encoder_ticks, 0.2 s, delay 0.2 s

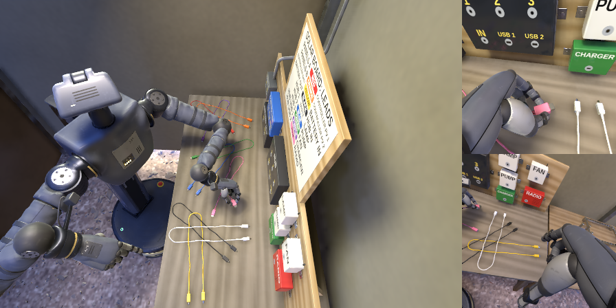R joints 79 79 -31 122 -74 92 -142, 387 -287 360, -6 25 -97, 97 26 0, 72, tips 15 -12 123, 15 106 124, 6 44 75, -10 40 67, -21 39 60. L joints 58 31 -71 118 -163 108 -45, 550 109 88, 46 -29 -84, -52 -85 1, 4, tips 16 -34 123, 16 -60 124, 6 -45 63, -10 -43 55, -22 -42 51. Torso joints 633. Base. Camera 723 -299 1116, -25 50 -83, 86 51 5
2946,2944,1692,3431,1209,3098,429,72,15,-12,123,15,106,124,6,44,75,-10,40,67,-21,39,60,2706,2399,1240,3387,191,3271,1541,4,16,-34,123,16,-60,124,6,-45,63,-10,-43,55,-22,-42,51,633,0,0,2048

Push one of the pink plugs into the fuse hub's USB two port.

2944,2946,1693,3431,1210,3096,427,72,15,-12,123,16,106,124,6,43,75,-10,40,66,-21,39,60,2915,2353,1038,3305,399,3363,1868,0,19,-56,114,20,-37,114,6,-45,63,-10,-43,55,-21,-41,51,633,0,0,2048
